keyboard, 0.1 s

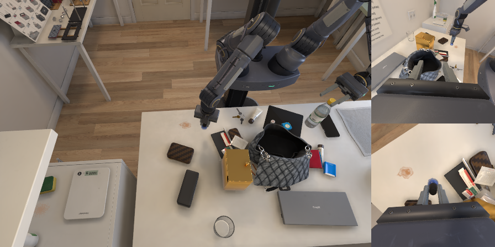R 87 886 543, -2 100 4, 96 3 -28, 21. L 595 685 539, -84 42 -34, -38 -1 93, 50. Base. Camera 1746, -1 85 52, 100 1 0

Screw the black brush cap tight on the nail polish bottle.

R> d13 r12 i1 q11 j1 x21
